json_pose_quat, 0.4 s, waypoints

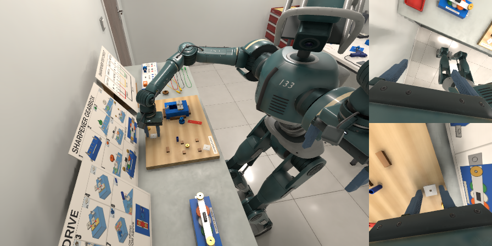R 573 -184 38, 0 -1 -100, 96 -28 1, 42. L 231 347 335, 0 0 -100, 0 -100 0, 110. Base. Camera 595 513 706, -19 -72 -67, -95 29 -5
{"right": {"position": [0.573, -0.184, 0.038], "rotation": [0.004, 0.800, 0.600, 0.000], "gripper": 0.042}, "left": {"position": [0.231, 0.347, 0.335], "rotation": [0.000, -1.000, 0.000, 0.000], "gripper": 0.110}, "base": [0.000, 0.000, 0.000]}

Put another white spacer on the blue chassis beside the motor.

{"right": {"position": [0.573, -0.184, 0.034], "rotation": [0.004, 0.797, 0.604, 0.000], "gripper": 0.023}}
